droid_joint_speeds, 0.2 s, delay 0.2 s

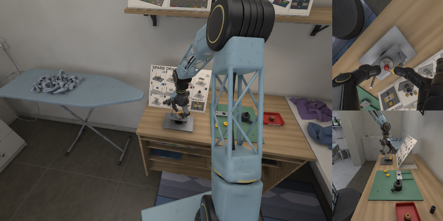R joints 15 35 11 108 -10 38 -19, 688 -68 896, 0 0 -100, 93 36 0, 30, tips 0 -28 157, 30 124 158, 0 25 161, -30 123 158. Torso joints 485. Camera 19 184 1638, 68 -17 -71, -24 -97 0

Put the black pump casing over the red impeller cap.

[0.03, -0.13, 0.03, -0.03, 0.04, 0.16, -0.03, 0.80, 0.000, 0.000, 0.000, 0.000, 0.000, 0.000, 0.000, 0.000, 0.000, 0.000, 0.000, 0.000, 0.000]
